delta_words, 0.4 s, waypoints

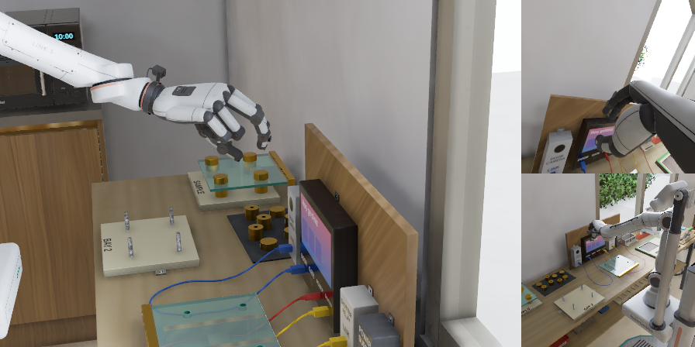R -40 497 1556, 61 79 5, 72 -53 -44, 52, tips 22 30 177, 34 103 178, 9 102 178, -14 57 94, -31 55 85. Base. Camera 829, -1 34 94, 100 3 0

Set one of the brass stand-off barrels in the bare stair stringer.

R right 21 down 40 away 77 tipnear 13 ccw 22 tipleft 7 close 1t500500500i500500499m500501500r500500500l501500499 B500500500
